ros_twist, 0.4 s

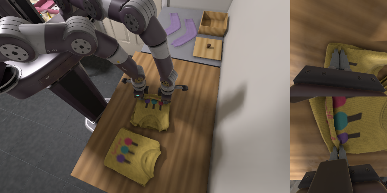R 373 153 22, -1 0 -100, 38 -92 0, 8. L 509 207 23, 1 0 -100, 40 -92 1, 6. Base. Camera 647 -127 728, -32 37 -87, 83 56 -7

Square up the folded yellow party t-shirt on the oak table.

right_twist: {linear: {x: 0.007, y: -0.003, z: 0.001}, angular: {x: 0.01, y: 0.02, z: 0.46}}
right_gripper: {position: 0.004}
left_twist: {linear: {x: -0.024, y: 0.052, z: -0.001}, angular: {x: 0.01, y: 0.00, z: 0.46}}
left_gripper: {position: 0.005}
cmd_vel: {linear: {x: 0.000, y: 0.000}, angular: {z: 0.000}}
